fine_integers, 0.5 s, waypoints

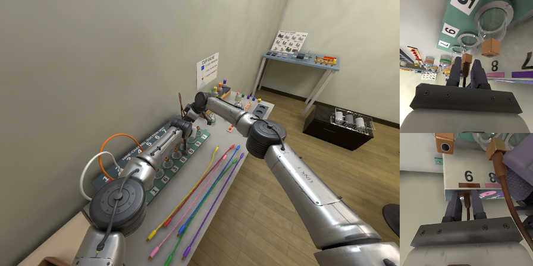R 778 -209 119, 34 48 -81, -81 58 0, 23. L 698 -199 86, 45 -38 -81, 65 76 0, 23. Base. Camera 232 -35 612, 62 -30 -73, -43 -90 0
77795,-20909,11947,-11703,22711,3837,2271,69775,-19882,8598,8699,23794,-2856,2269,0,0,0

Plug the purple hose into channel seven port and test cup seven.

69931,-28337,15428,-15481,23089,814,2271,65722,-18543,11562,10122,25469,-1644,2269,1,-8,-3
